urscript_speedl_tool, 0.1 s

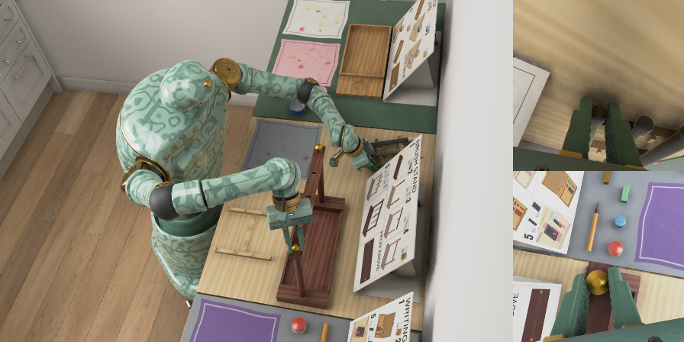R -51 1313 744, 9 87 -48, -99 2 -15, 20. L 213 1609 1208, 50 86 4, -9 0 100, 14. Base. Camera 1627, -9 79 60, 99 12 0

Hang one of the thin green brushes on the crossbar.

speedl(in_tool([0.011, 0.000, -0.020, 0.00, 0.00, 0.00]), a=5) # right
rq_move(255) # right
speedl(in_tool([0.000, 0.000, 0.000, 0.00, 0.00, 0.00]), a=5) # left
rq_move(255) # left
set_base([0.000, 0.000, 0.00])
